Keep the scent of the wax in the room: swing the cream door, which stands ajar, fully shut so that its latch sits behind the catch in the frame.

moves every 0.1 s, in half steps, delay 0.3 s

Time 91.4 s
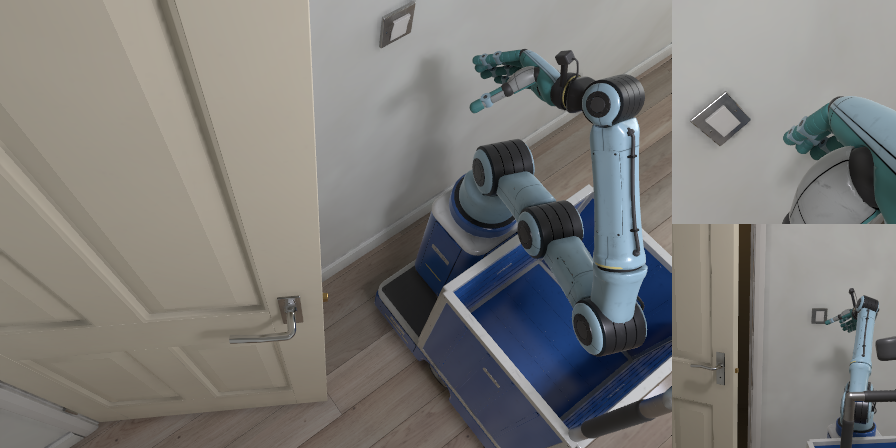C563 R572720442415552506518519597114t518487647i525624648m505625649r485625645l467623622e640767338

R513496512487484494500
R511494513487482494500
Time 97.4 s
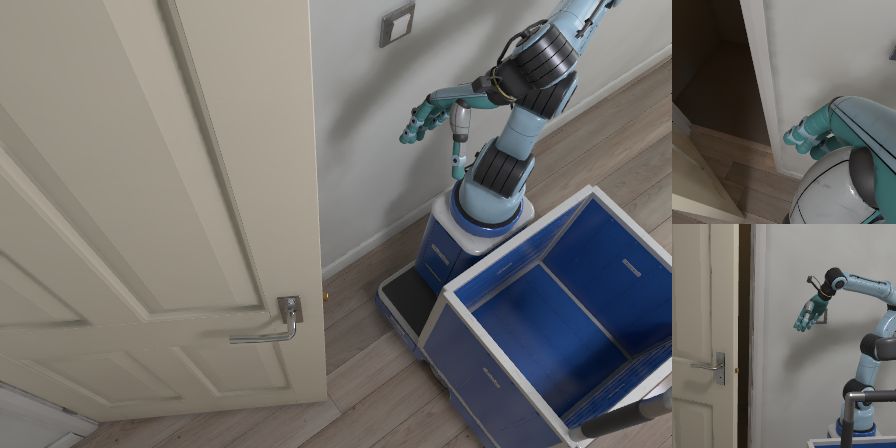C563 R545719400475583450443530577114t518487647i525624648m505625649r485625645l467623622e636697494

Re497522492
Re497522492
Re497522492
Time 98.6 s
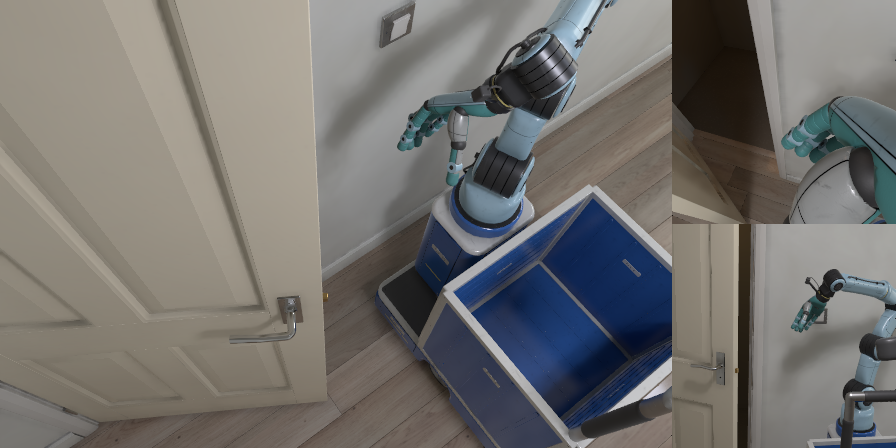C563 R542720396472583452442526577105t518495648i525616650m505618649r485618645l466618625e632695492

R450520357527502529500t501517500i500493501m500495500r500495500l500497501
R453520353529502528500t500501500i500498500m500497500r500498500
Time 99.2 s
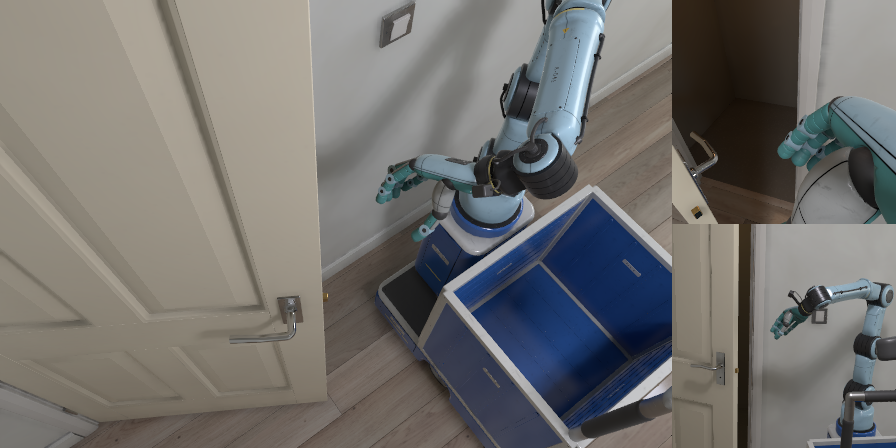C563 R528724365451582471441494581074t518512648i525603650m505604649r485604645l468604631e610684459

R438520360541502513500
R429522365543502509500
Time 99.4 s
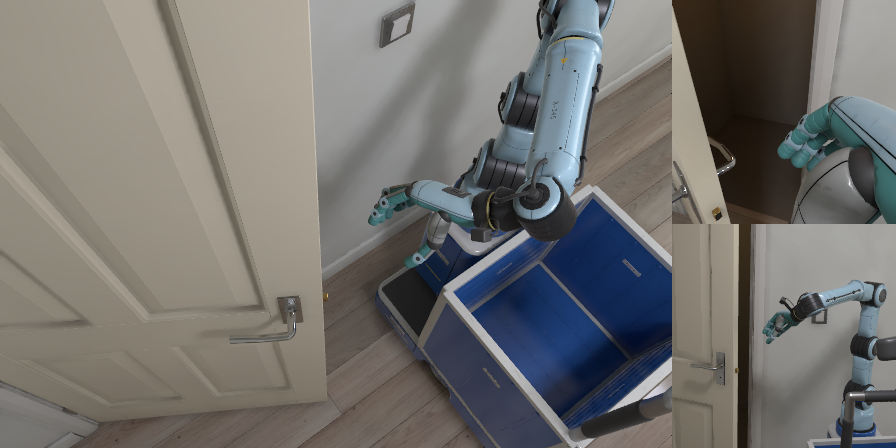C563 R524725354446581479442482580076t518509648i525603649m505603649r485603645l468604631e605684445

R419522370548502504500
R403524382548504500500
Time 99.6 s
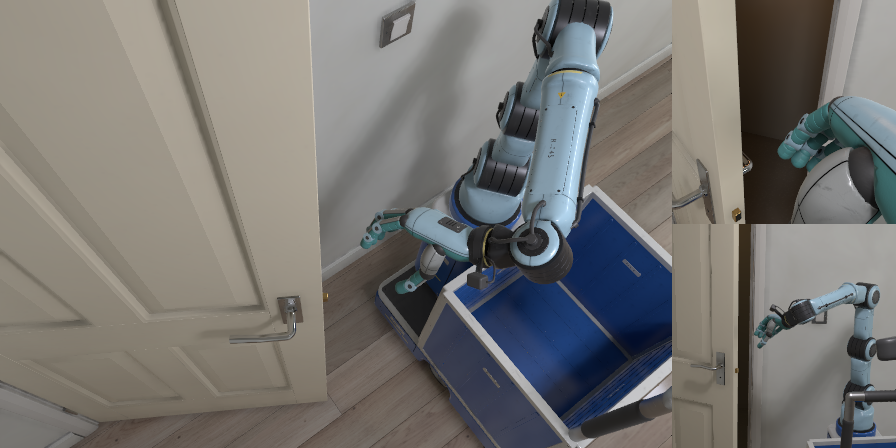C563 R520727343443581488444471577076t518509648i525602649m505603649r485603645l468604630e601685430

R389524396549504496500
R374524421548504490500
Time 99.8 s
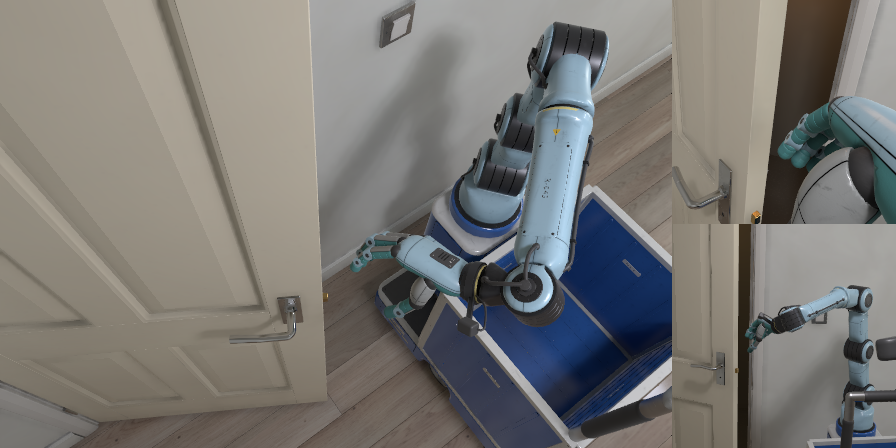C563 R516728335441581495445464575076t518509648i525602649m505603649r485603645l468604630e599687422

R366522442546504487500
R361518469542504485500
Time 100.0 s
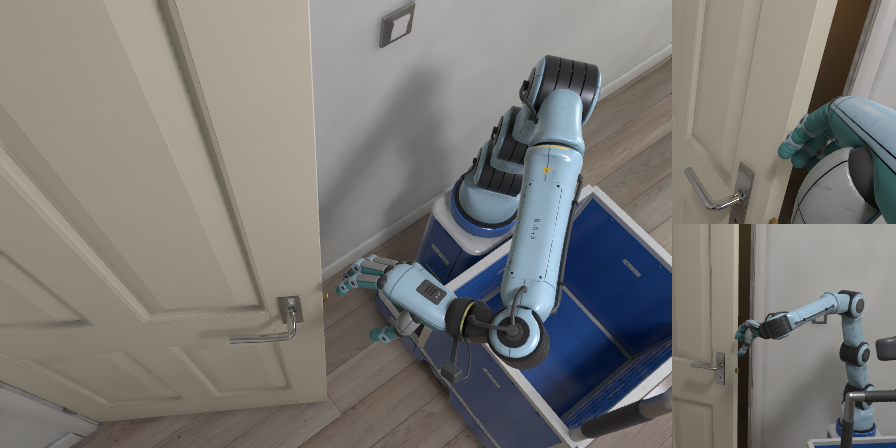C563 R509729326441580507445454570076t518509648i525602649m505603649r485603645l468604630e594691408

R368516488536504484500
R391512503526502485500
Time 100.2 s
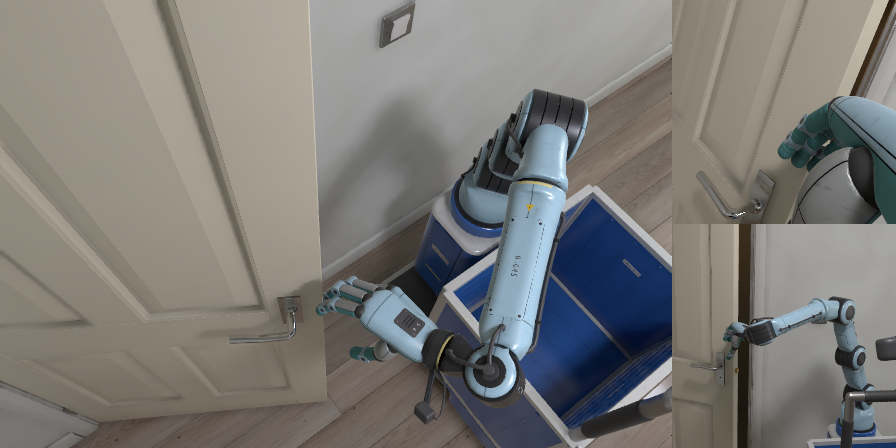C563 R501731319443580518445446564076t518509648i525602649m505603649r485603645l468604630e588697395

R420508509517502490500
R450502510
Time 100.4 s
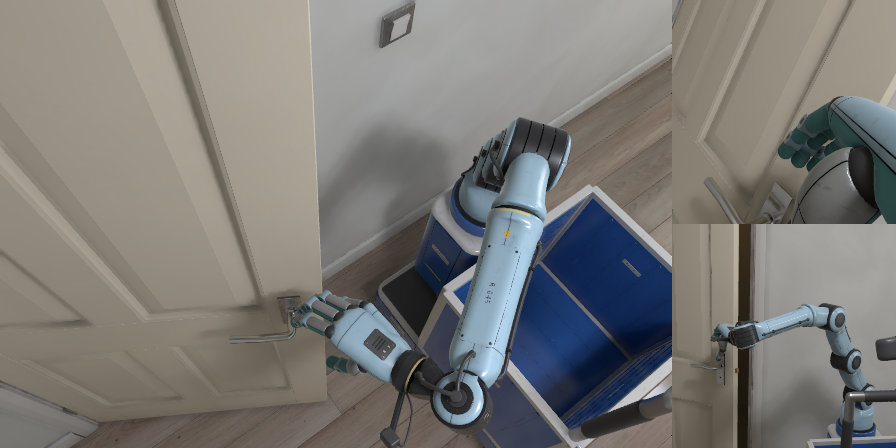C563 R488733315448579531443440556076t518509648i525602649m505603649r485603645l468604630e578707383

R475500507504500498500
hold
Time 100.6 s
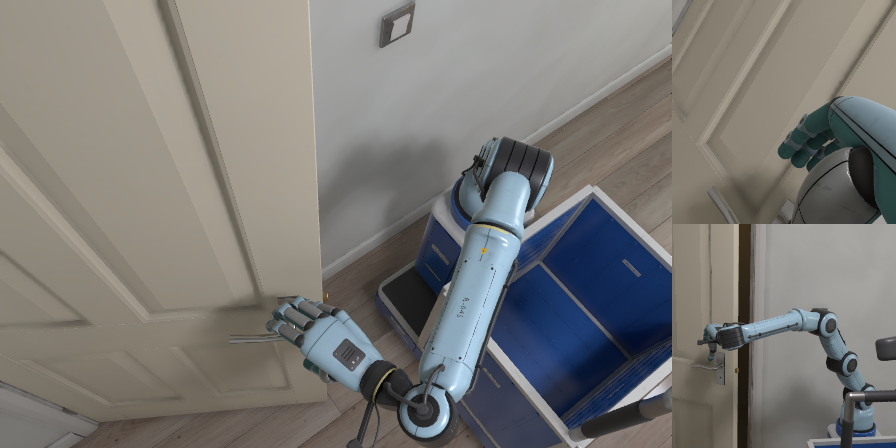C563 R479735315452579537440439552076t518509648i525602649m505603649r485603645l468604630e574710380

hold
hold
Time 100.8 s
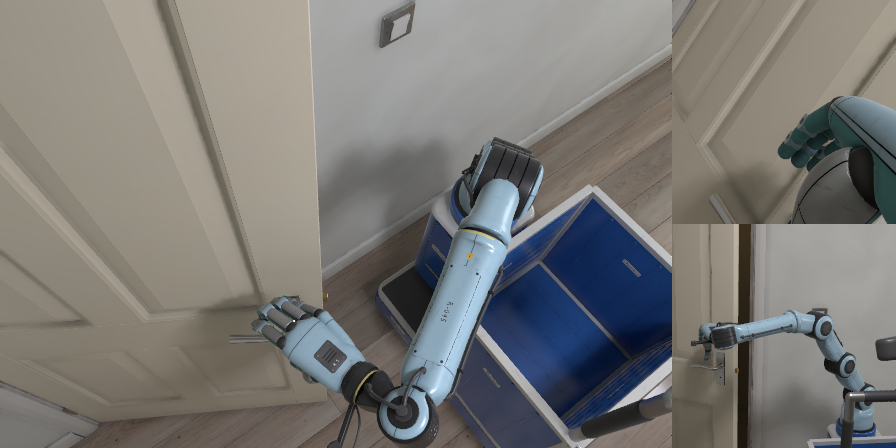C563 R475735316453579539440439551076t518509648i525602649m505603649r485603645l468604630e572711379

R488510503
R471524505502502500500m500499500l499504499
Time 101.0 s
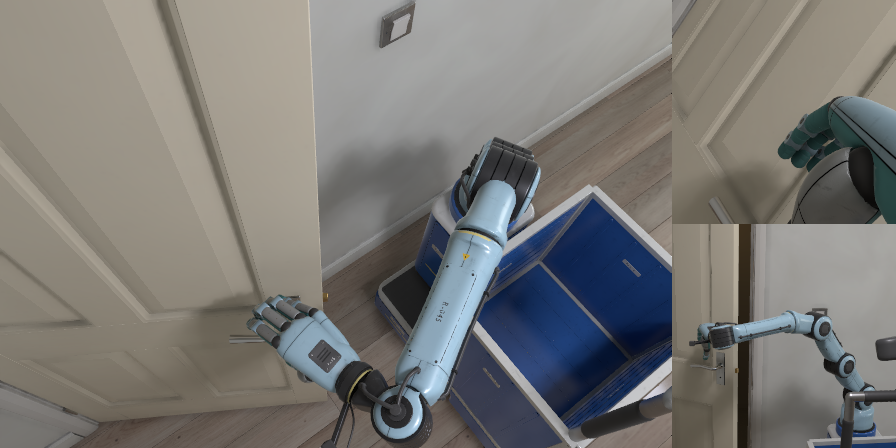C563 R475735316453579539440439551076t518509648i525602649m505603649r485603645l468604630e572711379

R451548508504508502500
R434570512504514504500t500501500i500498500m500498500r500498500l500501500
R429588520505522507500t500503500m500499500l500497500
